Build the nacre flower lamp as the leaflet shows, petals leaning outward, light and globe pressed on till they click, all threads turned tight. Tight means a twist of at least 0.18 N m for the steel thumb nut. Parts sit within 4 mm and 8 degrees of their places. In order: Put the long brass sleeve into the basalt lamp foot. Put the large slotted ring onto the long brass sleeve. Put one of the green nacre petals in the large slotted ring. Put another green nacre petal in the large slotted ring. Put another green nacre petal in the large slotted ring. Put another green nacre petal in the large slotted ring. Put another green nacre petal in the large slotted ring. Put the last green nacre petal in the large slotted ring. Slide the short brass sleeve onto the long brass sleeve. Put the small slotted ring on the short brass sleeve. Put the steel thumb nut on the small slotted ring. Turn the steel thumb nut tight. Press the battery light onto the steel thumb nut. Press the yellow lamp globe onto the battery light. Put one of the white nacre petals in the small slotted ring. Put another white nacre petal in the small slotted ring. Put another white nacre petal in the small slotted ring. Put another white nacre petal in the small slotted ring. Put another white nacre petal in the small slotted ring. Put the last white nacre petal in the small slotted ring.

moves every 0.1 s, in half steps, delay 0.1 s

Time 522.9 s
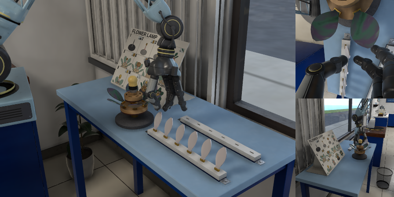C524 R506632533486597481578523558013t500496672i530572682m500532678r470599676e438480545

R495524495i500495500
R495516495i500495500
R496508497i500495499
Ri500496499
Ri500496499
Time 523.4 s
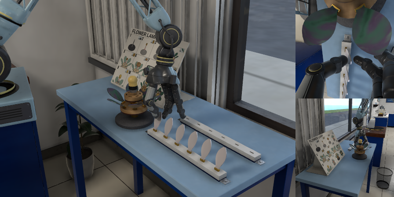C524 R505638531485597481579523557013t500496672i530565682m500532678r470599676e441482546

Ri500495499
Rt500504498i500495499m500496500
Ri500495499m500490499
Ri500495499m500487497
Ri500495499m500487497
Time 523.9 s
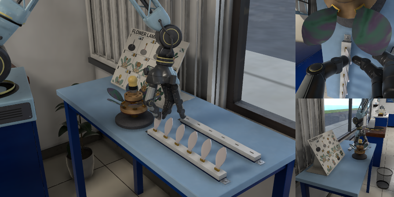C524 R505638531485597481579523557005t500498670i530557680m500526678r470599676e441482546

Rt500501499i500495499m500488497
Ri500496499m500488496
Rt500501499m500487495
hold
Rt500502499
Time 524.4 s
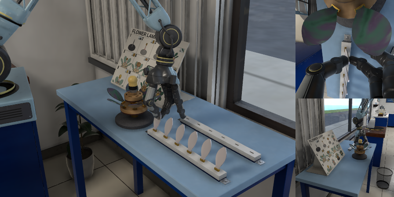C524 R505638531485597481579523557000t500497670i530551678m500518676r470599676e441482546

Rt500504500
Rt500505500
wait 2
R500496500
R500492500
R500484500
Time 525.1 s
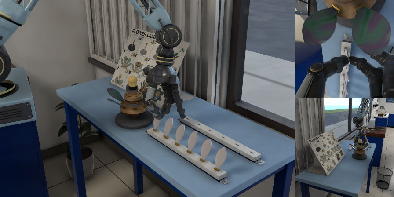C524 R505638531485597481579523557000t500498672i530551678m500518676r470599676e441482546

R502474500
R506466501
R513462504
R536464516
R559468533
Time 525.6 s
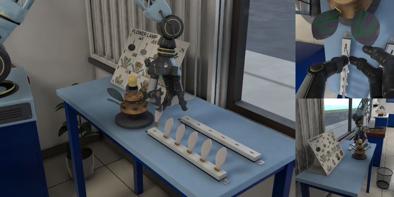C524 R507629532486597481579523557000t500498672i530551678m500518676r470599676e437479545

R571474555
R573472572
R550462584500496500500
R518450591500492500500
R479436584500482500500
